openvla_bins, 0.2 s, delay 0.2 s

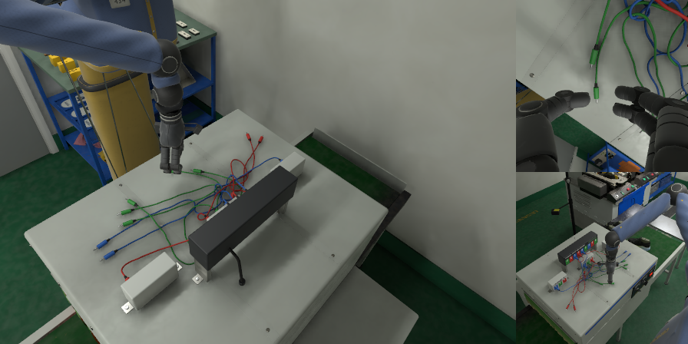R -260 -32 1104, -9 68 73, -5 73 -68, 36, tips 0 -30 159, 15 29 160, -15 28 160. Base. Camera 887, 9 -66 -74

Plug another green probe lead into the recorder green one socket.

127 130 131 128 128 128 61 128 128 128 128 128 128 128 128 128 128 128 128
